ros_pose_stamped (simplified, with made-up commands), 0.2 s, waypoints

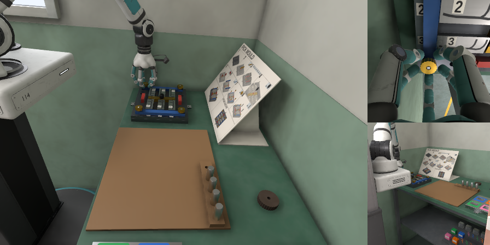R 363 435 57, 0 0 -100, -70 -71 0, 37, tips 0 -27 147, 25 -8 147, 15 21 146, -15 22 147, -25 -8 146. Base. Camera 601 -517 502, -3 83 -56, 99 9 8
pose: {position: {x: 0.3631, y: 0.4346, z: 0.0574}, orientation: {x: -0.925, y: 0.380, z: 0.000, w: 0.001}}
gripper: {position: 0.0369}
thumb: {thumb_x: 0.0000, thumb_y: -0.0266, thumb_z: 0.1467}
index: {index_x: 0.0254, index_y: -0.0080, index_z: 0.1469}
middle: {middle_x: 0.0154, middle_y: 0.0211, middle_z: 0.1465}
ring: {ring_x: -0.0153, ring_y: 0.0217, ring_z: 0.1467}
little: {little_x: -0.0250, little_y: -0.0082, little_z: 0.1465}
base: {forward: 0.0000, left: 0.0000, turn_left: 0.000}

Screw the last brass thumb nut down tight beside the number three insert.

pose: {position: {x: 0.3625, y: 0.4345, z: 0.0574}, orientation: {x: -0.923, y: 0.385, z: 0.000, w: 0.000}}
gripper: {position: 0.0346}
thumb: {thumb_x: 0.0000, thumb_y: -0.0241, thumb_z: 0.1467}
index: {index_x: 0.0225, index_y: -0.0075, index_z: 0.1469}
middle: {middle_x: 0.0145, middle_y: 0.0198, middle_z: 0.1466}
ring: {ring_x: -0.0143, ring_y: 0.0192, ring_z: 0.1467}
little: {little_x: -0.0232, little_y: -0.0078, little_z: 0.1466}
base: {forward: -0.0002, left: 0.0000, turn_left: 0.000}
